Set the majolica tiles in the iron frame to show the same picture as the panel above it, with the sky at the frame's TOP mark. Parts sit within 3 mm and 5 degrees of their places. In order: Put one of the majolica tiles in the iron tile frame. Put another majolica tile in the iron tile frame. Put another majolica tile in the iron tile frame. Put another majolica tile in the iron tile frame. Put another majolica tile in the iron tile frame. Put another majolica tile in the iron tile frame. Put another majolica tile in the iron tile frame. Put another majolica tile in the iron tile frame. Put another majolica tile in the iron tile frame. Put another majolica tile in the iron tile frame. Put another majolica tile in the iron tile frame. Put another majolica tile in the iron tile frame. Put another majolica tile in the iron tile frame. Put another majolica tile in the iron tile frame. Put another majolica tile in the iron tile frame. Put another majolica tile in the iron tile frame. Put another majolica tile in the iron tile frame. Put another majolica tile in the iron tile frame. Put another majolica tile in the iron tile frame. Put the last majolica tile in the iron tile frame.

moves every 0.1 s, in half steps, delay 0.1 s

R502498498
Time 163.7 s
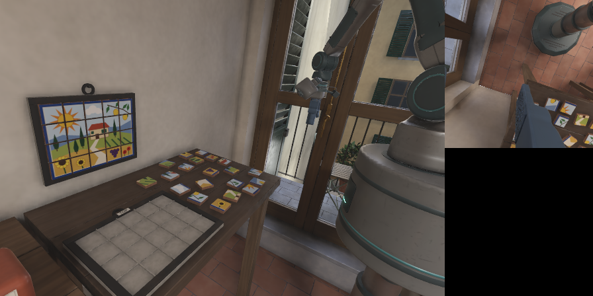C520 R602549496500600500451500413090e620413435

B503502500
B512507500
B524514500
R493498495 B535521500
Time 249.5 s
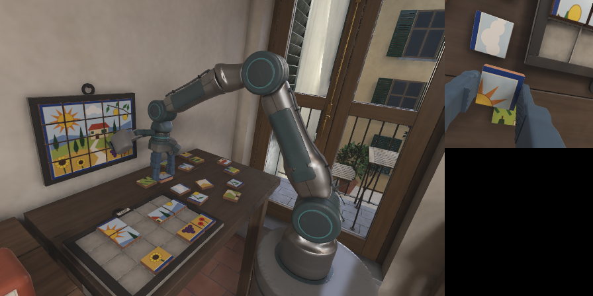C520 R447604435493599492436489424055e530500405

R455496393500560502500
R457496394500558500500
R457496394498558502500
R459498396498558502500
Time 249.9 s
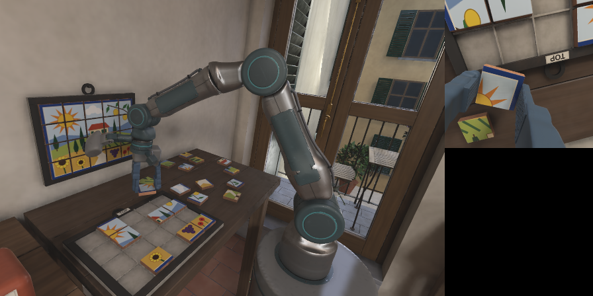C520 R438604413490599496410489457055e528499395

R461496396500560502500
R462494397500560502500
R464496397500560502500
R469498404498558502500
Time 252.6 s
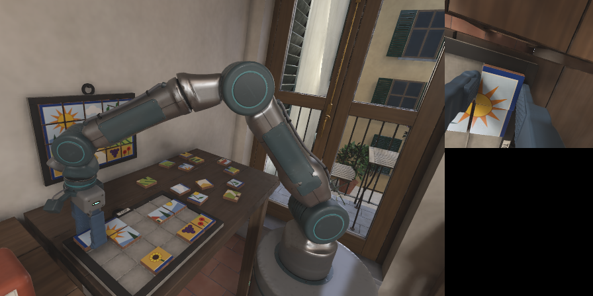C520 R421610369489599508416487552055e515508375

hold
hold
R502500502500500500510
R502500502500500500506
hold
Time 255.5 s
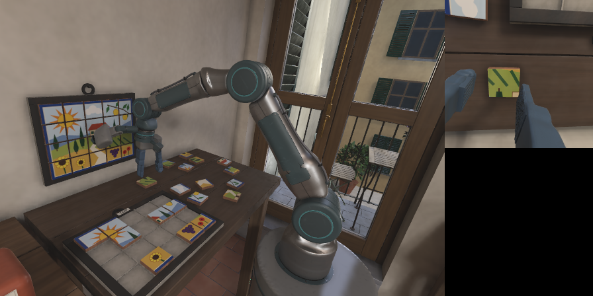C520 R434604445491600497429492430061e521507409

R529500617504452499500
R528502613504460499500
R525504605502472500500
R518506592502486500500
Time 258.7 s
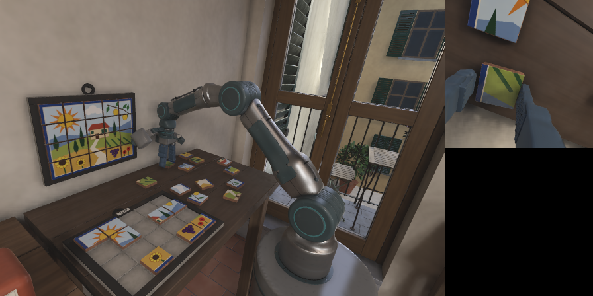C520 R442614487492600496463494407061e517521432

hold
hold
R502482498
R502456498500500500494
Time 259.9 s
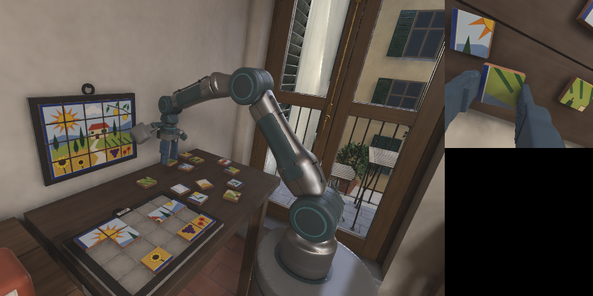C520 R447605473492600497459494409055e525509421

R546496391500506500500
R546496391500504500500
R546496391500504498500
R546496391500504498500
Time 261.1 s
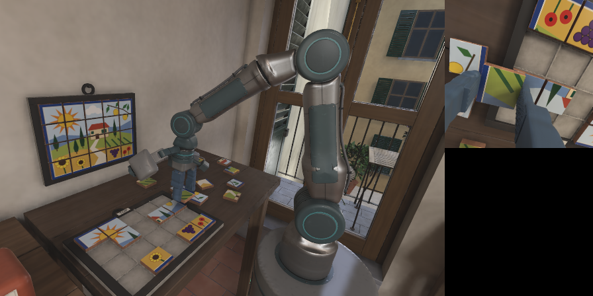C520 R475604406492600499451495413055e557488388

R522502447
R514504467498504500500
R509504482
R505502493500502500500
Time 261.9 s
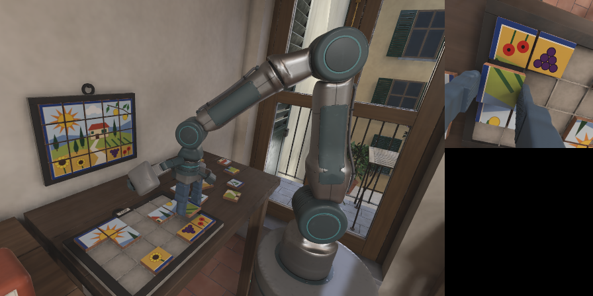C520 R480606393493600499447495415055e562487385

hold
hold
hold
R502498502
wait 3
R504508499
R504518499500498500500
R502520500
R502514502
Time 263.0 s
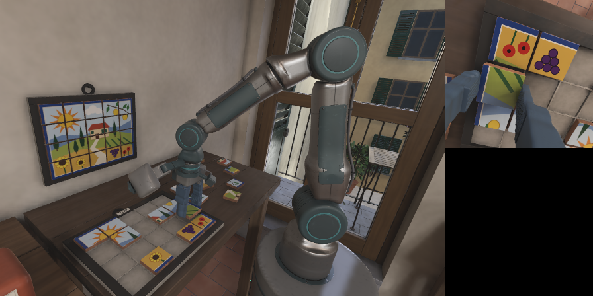C520 R481608394493600499448495415055e560487385

R502510502
R502506500
hold
hold
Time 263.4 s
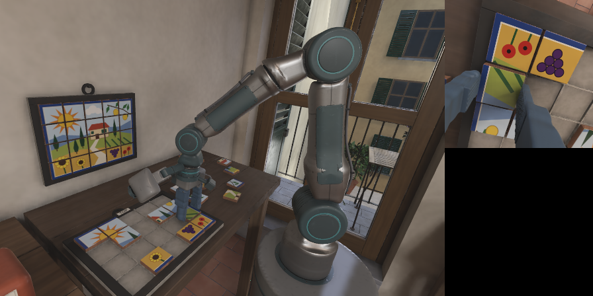C520 R480611394493600499448495415055e559488386

hold
R502498500500500500510
R502498500500500500506
hold
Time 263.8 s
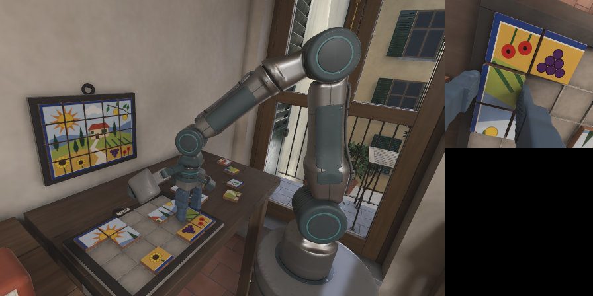C520 R480611394493600499448495415061e558488386

hold
R502486500
R502464500
R500452502500502500500
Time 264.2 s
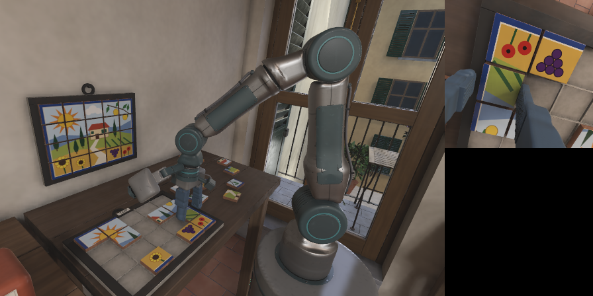C520 R480610394493600499448495415061e559488386

R502462510500508500500
R503478528500512500500
R505488548498514498500
R510494569498514498500
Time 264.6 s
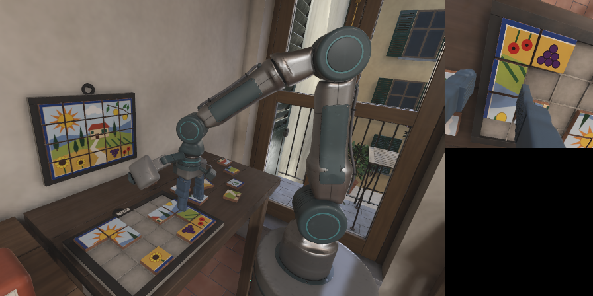C520 R481603397493600499443495418061e563487385

R513498585500514498500
R514502593500512500500
R515502595500512500500
R515504597500514500500
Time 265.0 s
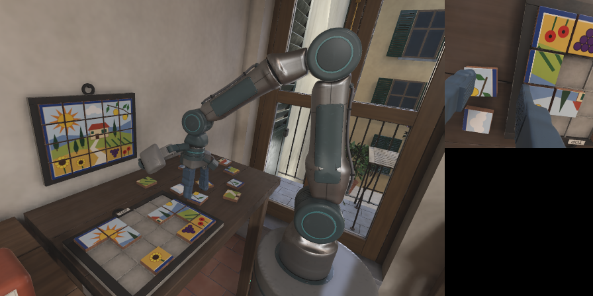C520 R483603414493600498436494424061e562487388

R515504597500514498500
R515506597500514498500
R515506597502512500500
R513508589502512500500
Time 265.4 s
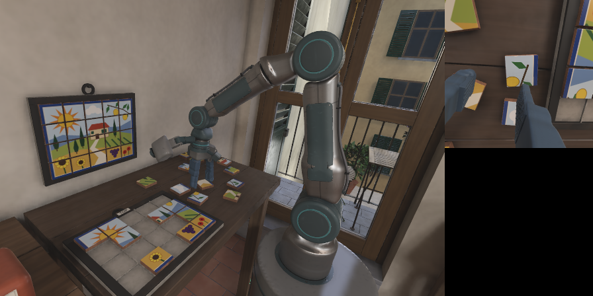C520 R485605434494600497428493431061e558488394

R511510575502514498500
R507512556500514498500
R505512536500512500500
R503508518500508500500
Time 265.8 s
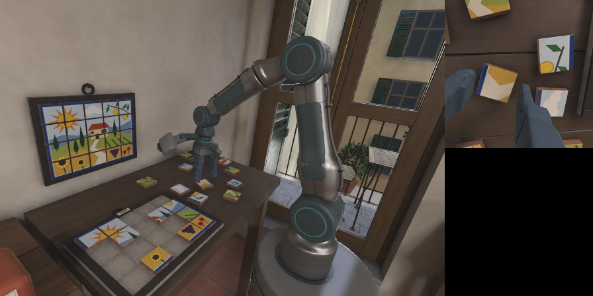C520 R487607448494600496422493438061e553490401

R502504508502506500500
R500500502
hold
hold
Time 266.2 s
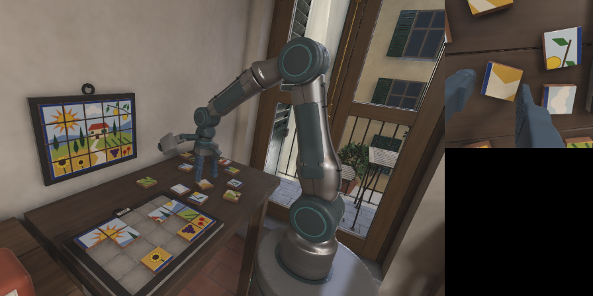C520 R487608450494600497420494440061e552491403

hold
hold
R502498498
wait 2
R500512498
R500526498
R502530498
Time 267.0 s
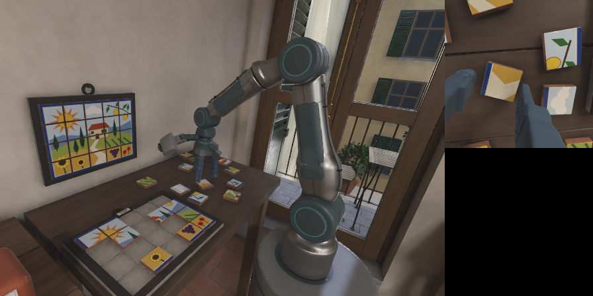C520 R487609450494600497420494440061e552491403

R502522500
R502512498
hold
hold
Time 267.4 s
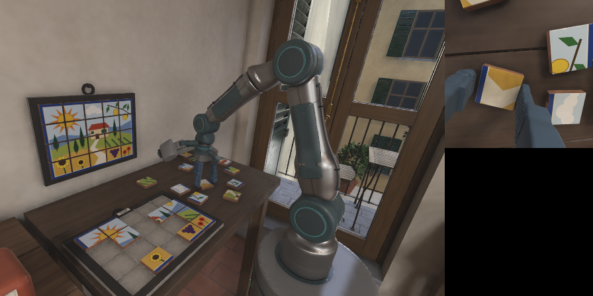C520 R487614450494600497420494440061e549492405

R502498500500500500490
R502498500
hold
hold
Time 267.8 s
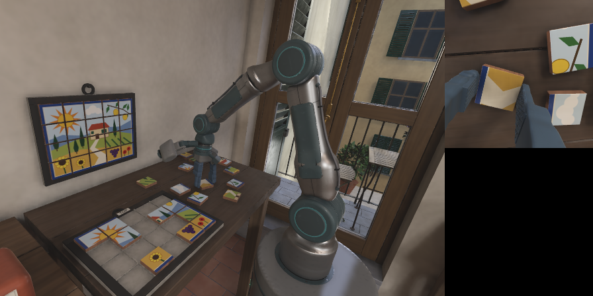C520 R487614450494600497420494440055e549492405

R502492498
R502470498500500500494
R500448498500502500500
R499452494500506500500
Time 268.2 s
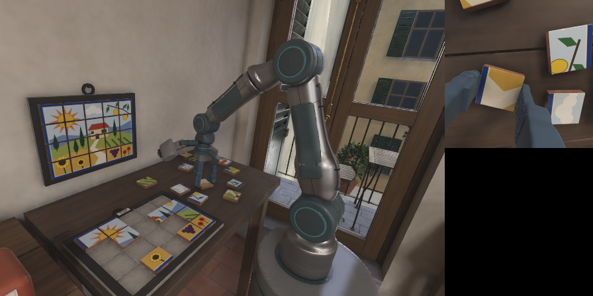C520 R487613450494600497420494440055e550492404

R497472484500514500500
R493486465500524500500
R489490443500532500500
R486492417500536500500
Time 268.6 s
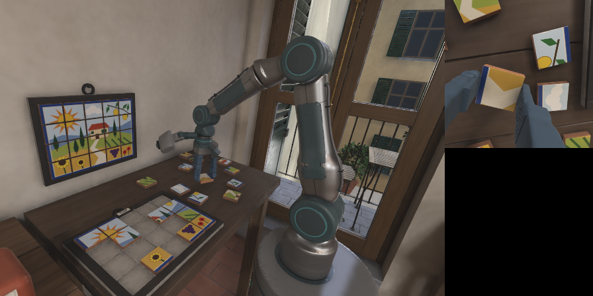C520 R486606447494600498414494449055e554490401

R485494401500538500500
R483496393500538500500
R485496391498538500500
R485496391498538500500
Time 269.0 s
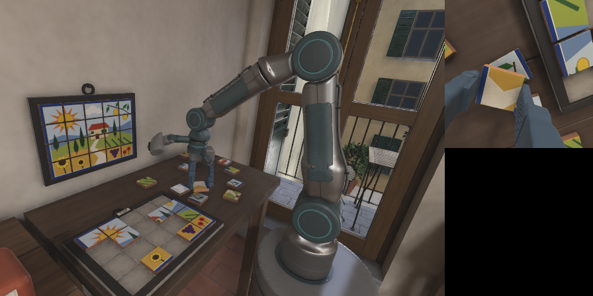C520 R483605428494600500404494473055e557488393

R485496393498538500500
R485496393498538498500
R487496392498536498500
R487496392498536500500
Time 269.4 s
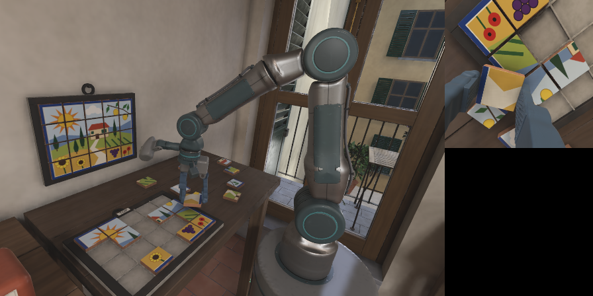C520 R479605406494600501400494500055e559488388

R487496392498538500500
R488498396498538500500
R491500402498538500500
R494502418498538500500
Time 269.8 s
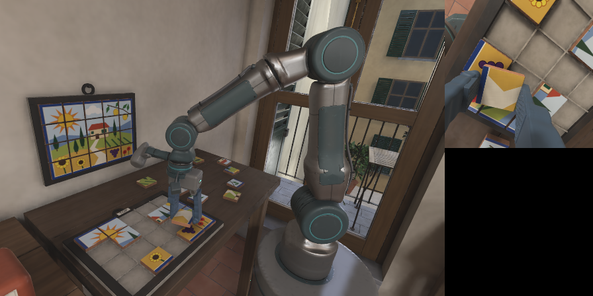C520 R476605385495600503404494526055e559488383

R496502436498536500500
R498504460498528498500
R500504478498518498500
R502502491498510500500
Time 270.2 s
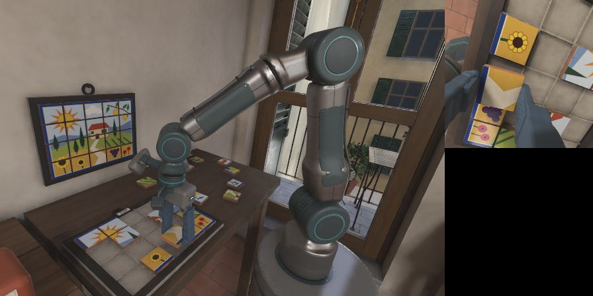C520 R475606371496600503413494549055e556488380

R501500496
hold
R502498500500500500500
hold
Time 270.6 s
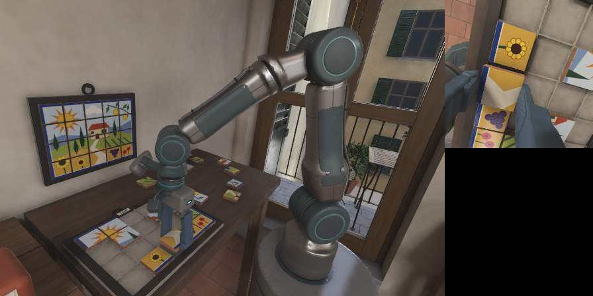C520 R475606369496600503415495553055e555488380

hold
hold
R502496502
R503496504
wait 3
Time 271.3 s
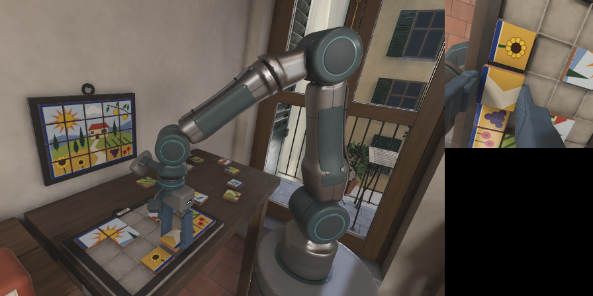C520 R475606370496600503415495553055e555488380

R502508500
R504518499
R502522502
R502514502
R502508502
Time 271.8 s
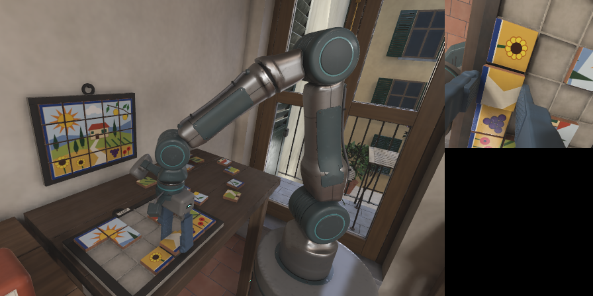C520 R475610370496600503415495553055e553489380

R504504499
R504502499
hold
R502498502
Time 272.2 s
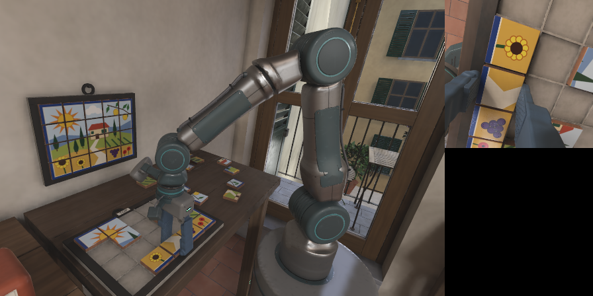C520 R475611370496600503415495553055e552489379

hold
R502498502500502500510
R502496502500502500506
hold
hold
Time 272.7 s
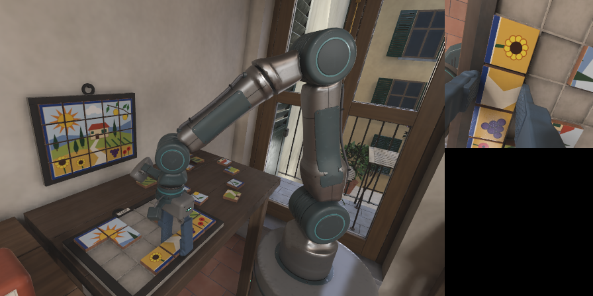C520 R475611370496600503416495554061e552489379

hold
R502498500
hold
hold
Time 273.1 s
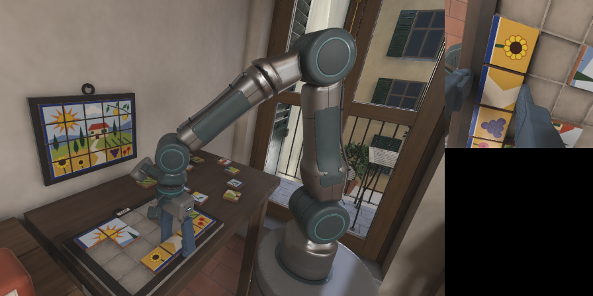C520 R475611370496600503416495554061e552489379

R502494502
R502474502
R501454504
R504456507
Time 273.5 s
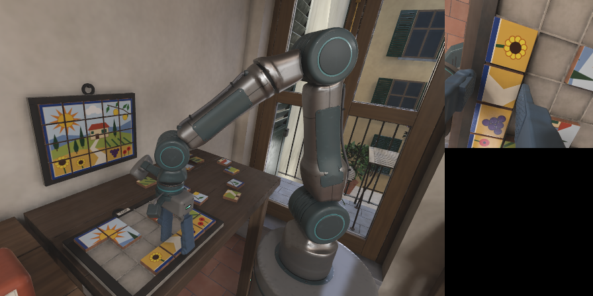C520 R475608370496600503416495554061e553489380

R509470517
R519484533
R527488554
R537494576
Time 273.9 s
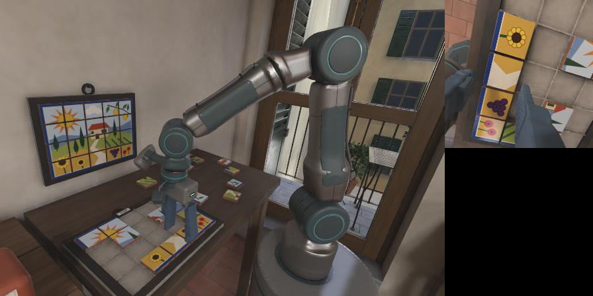C520 R477603375496600503416495554061e558488381

R544498591500502502500
R547500597
R550500598
R550500598
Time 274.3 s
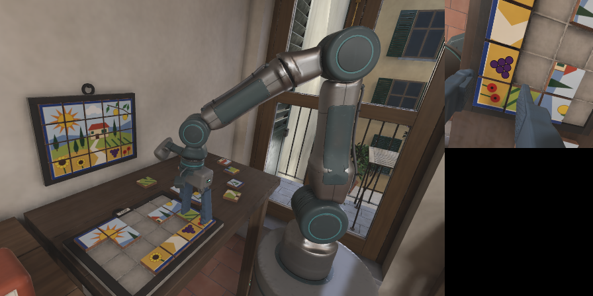C520 R486603393495600502416495554061e567486384

R548500601
R548500601504502499500
R548502599
R548502599
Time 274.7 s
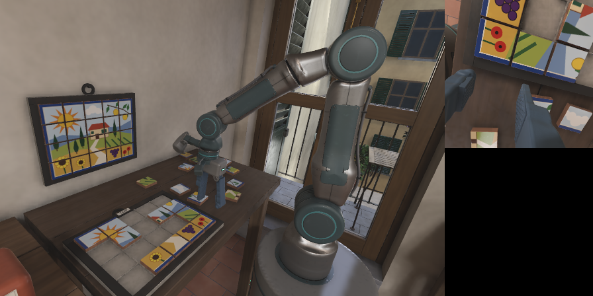C520 R495603413495600503417494555061e572486385

R548502599
R548502601
R548502599502502500500
R548502599
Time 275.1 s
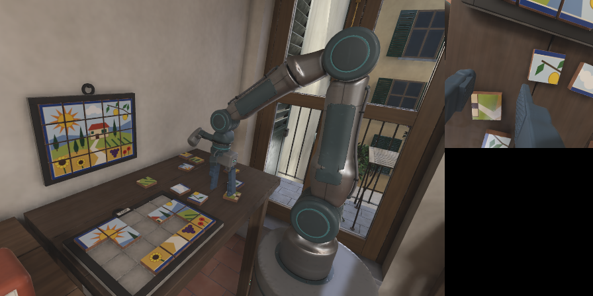C520 R505604433495600503417494555061e572486387

R548500599504502499500
R547502597
R544506591
R537508576
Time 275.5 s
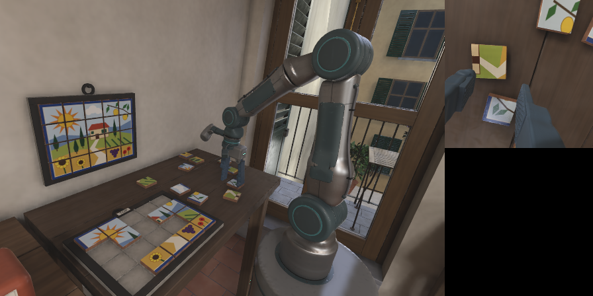C520 R514605453495600503417494556061e569487392

R528510562504502499500
R520510539
R511510522
R506506509
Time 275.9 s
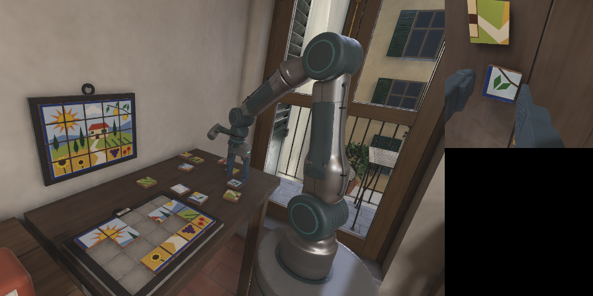C520 R519607464495600504418493557061e567488398

R503502504
hold
R502498500500500502500
hold
